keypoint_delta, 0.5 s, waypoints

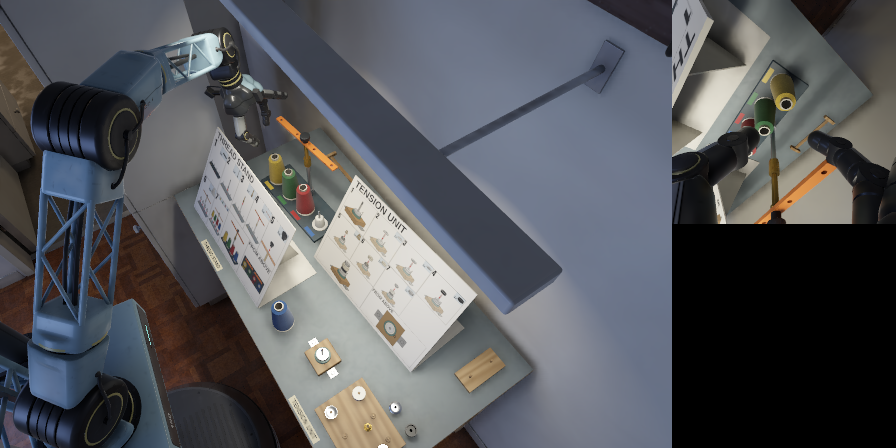R -234 916 934, 23 97 3, 34 -11 94, 52, tips 0 -39 176, 30 124 157, 0 37 178, -30 124 157. Base. Camera 1982, -2 83 55, 100 2 0

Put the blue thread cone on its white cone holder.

R517434393463511577504474555t500499500i500500500m500502500r500500500 B500500500
